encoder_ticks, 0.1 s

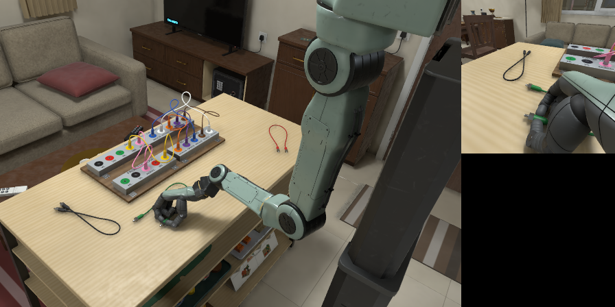R joints 17 -6 85 49 -57 -30, 505 55 -2, -1 55 -84, 100 7 4, 0, tips 24 41 128, 25 66 130, 8 52 85, -13 48 76. Torso joints 773. Base. Camera -118 680 931, 43 -69 -58, -81 -58 9
2245,1980,3010,2607,1397,1702,0,24,41,128,25,66,130,8,52,85,-13,48,76,773,0,0,2048

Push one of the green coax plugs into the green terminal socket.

2248,1978,3016,2607,1387,1711,0,23,52,123,27,57,125,8,52,82,-14,48,73,772,0,0,2048
